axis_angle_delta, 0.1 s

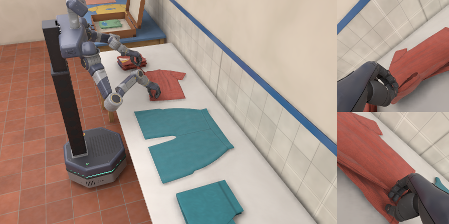R 480 -213 18, 3 1 -100, 100 0 3, 14, tips 15 32 124, 21 62 125, 4 60 125, -13 55 122, -28 57 110. L 431 43 142, 20 0 -98, -98 1 -20, 0, tips 16 -45 121, 21 -54 124, 4 -56 124, -13 -52 122, -27 -54 109. Base. Camera -13 -1881 1226, 27 74 -62, 94 -33 1

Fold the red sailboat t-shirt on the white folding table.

right position: 0.0 0.0 -0.2; rotation: 0.01 0.91 -0.40 0.1; gripper: 1.3; thumb: 0.0 0.0 0.0; index: 0.0 0.1 0.0; middle: 0.0 0.0 0.0; ring: 0.0 0.0 0.0; little: 0.0 0.0 0.0
left position: -2.3 0.1 -0.8; rotation: -0.01 -1.00 -0.02 1.9; thumb: 0.1 -0.5 -0.2; index: -0.1 0.4 -0.1; middle: 0.0 0.2 -0.1; ring: 0.0 -0.1 0.0; little: 0.0 0.0 0.0
